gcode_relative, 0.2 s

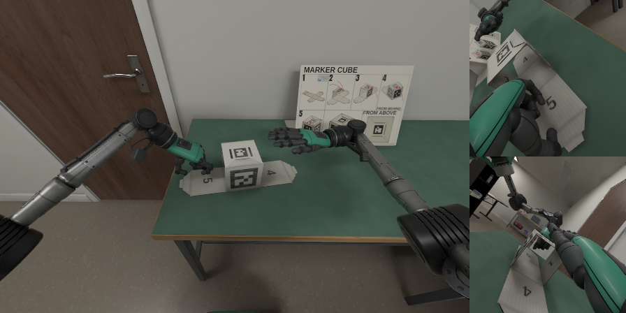R 553 -168 873, -11 68 -72, -11 72 69, 28, tips 56 104 74, 26 140 102, 4 153 102, -17 145 98, -39 123 86. L 521 131 831, 0 2 -100, -1 100 2, 27, tips 17 -18 106, 16 -76 107, 6 -44 75, -10 -40 67, -21 -39 60. Base. Head 0 34. Camera 163 0 1258, 72 0 -69, 0 -100 0

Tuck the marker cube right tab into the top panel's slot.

T1 G91 G1 X-4.4 Y2.1 Z-8.5 A0.5 B0.0 C0.0 S28.1
T2 G91 G1 X12.9 Y-5.1 Z6.1 A-7.0 B-0.3 C1.9 S27.0
